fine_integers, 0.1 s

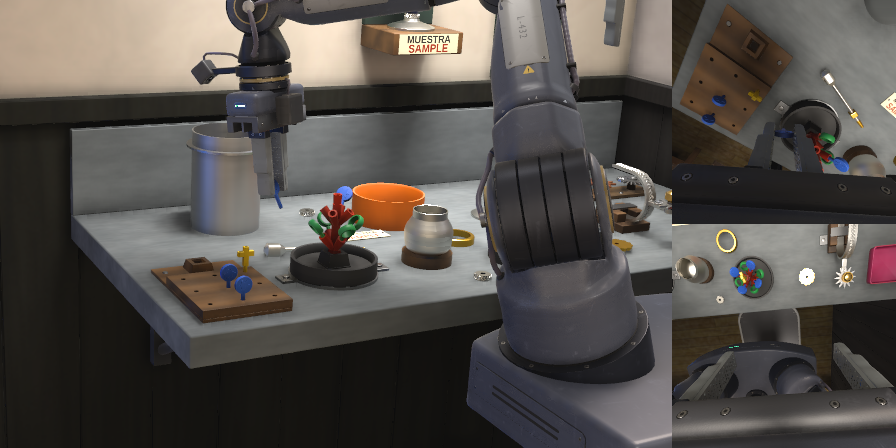R 307 -133 327, 0 0 -100, 0 -100 0, 110. L 456 324 124, -12 -7 -99, 53 -85 0, 20. Base. Camera -792 911 499, 84 -46 -29, -46 -88 6
30659,-13319,32720,31405,1,-24,11000,45632,32427,12389,29773,8592,-2169,2005,0,0,0

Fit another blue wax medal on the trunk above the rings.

30674,-13312,32730,31400,0,-27,11000,46173,30128,12844,28598,10190,-3661,4,-3,2,1
